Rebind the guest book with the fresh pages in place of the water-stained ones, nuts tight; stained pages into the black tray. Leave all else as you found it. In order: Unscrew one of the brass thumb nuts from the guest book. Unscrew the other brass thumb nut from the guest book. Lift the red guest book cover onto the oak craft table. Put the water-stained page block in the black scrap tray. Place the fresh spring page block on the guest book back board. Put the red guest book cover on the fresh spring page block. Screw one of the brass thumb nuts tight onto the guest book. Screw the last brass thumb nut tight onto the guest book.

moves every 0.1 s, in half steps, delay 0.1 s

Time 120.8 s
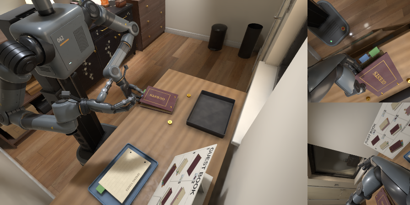C547 R463610375566479572573538443096t517487622i529606623m506607625r482607621e332638377 L473683443591525465523403491036t517480623i526427625m506427625r487460567e457620532

L502490500492500485500
L507484497500500502500
L513482494505500509500
L513484494505502509500
L511490495
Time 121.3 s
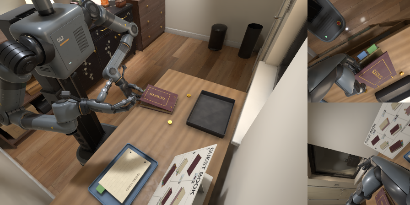C547 R463610375566479572573538443096t517487622i529606623m506607625r482607621e332638377 L474680442592518465517402494037t517480623i526426625m506427625r487460567e456621532

L508496497
hold
hold
Lt500499501i500503500
Lt500496501i500505500
hold
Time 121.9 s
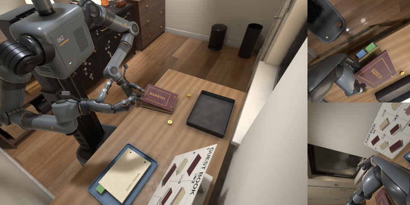C547 R463610375566479572573538443096t517487622i529606623m506607625r482607621e332638377 L476679441591519464518402493036t517480623i526427625m506427625r487460567e457620532

Lt500495500i500501500
Lt500494500i500499500
hold
Lt500495500
Lt500495500
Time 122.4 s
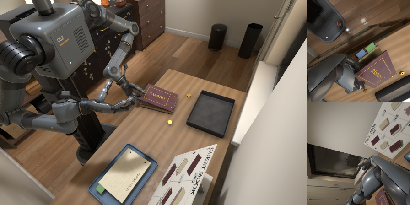C547 R463610375566479572573538443096t517487622i529606623m506607625r482607621e332638377 L476679442591519464518402493028t517472624i526428625m506427625r487460567e457620532

Lt500495500
Lt500495500
Lt500495500
Lt500495500
Lt499495500
